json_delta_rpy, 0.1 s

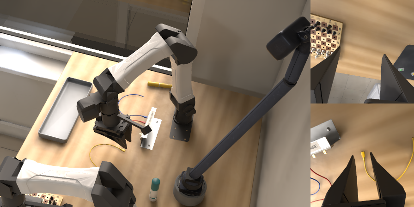R 225 -103 55, -17 1 -99, 23 97 -3, 28. L 397 294 114, 2 2 -100, -1 100 2, 75. Camera 94 922 1382, 4 -68 -74, -98 -17 10

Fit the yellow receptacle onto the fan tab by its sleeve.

{"right": {"position": {"x": 1.6, "y": -3.0, "z": -8.9}, "rotation": {"roll": -0.2, "pitch": 0.4, "yaw": -0.3}, "grip": 0.24}}
